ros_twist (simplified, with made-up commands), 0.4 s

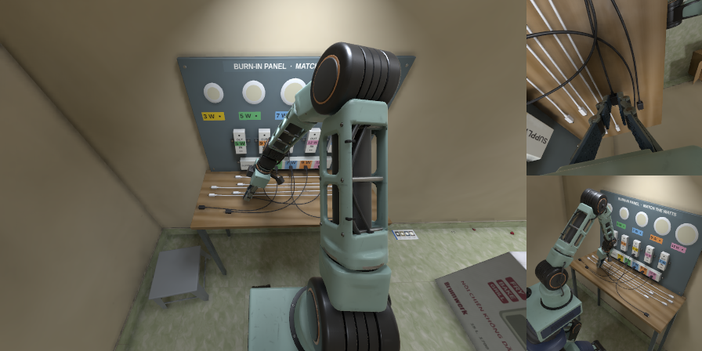R 482 190 53, 2 37 -93, -100 6 0, 16. Base. Camera 0 133 684, 69 -1 -72, -2 -100 0

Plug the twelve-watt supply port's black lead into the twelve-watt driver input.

twist: {linear: {x: -0.095, y: -0.085, z: 0.085}, angular: {x: -0.01, y: 0.01, z: -0.63}}
gripper: {position: 0.008}
cmd_vel: {linear: {x: 0.000, y: 0.000}, angular: {z: 0.000}}
